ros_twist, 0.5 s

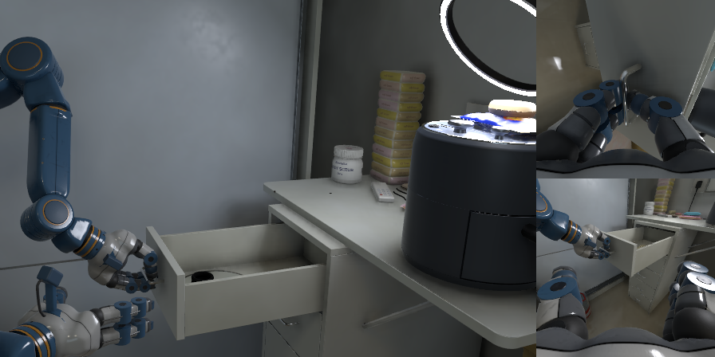R 390 -276 139, 68 73 -7, 73 -68 -1, 115, tips 0 -72 116, 15 70 117, -15 70 117. L 510 -31 61, 79 0 -62, 62 0 79, 0, tips 0 10 114, 15 -6 117, -15 -6 118. Camera 314 -992 516, 41 88 -25, 91 -41 5

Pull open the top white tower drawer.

right_twist: {linear: {x: 0.038, y: 0.033, z: 0.019}, angular: {x: -0.08, y: 0.16, z: -0.08}}
right_gripper: {position: 0.086}
right_thumb: {thumb_x: 0.000, thumb_y: 0.036, thumb_z: 0.000}
right_index: {index_x: 0.000, index_y: -0.037, index_z: -0.001}
right_middle: {middle_x: 0.000, middle_y: -0.037, middle_z: -0.001}
left_twist: {linear: {x: -0.003, y: -0.001, z: 0.000}, angular: {x: 0.00, y: 0.00, z: 0.00}}
left_gripper: {position: 0.001}
left_thumb: {thumb_x: 0.000, thumb_y: 0.016, thumb_z: 0.006}
left_index: {index_x: 0.000, index_y: -0.018, index_z: 0.003}
left_middle: {middle_x: 0.000, middle_y: -0.020, middle_z: 0.003}
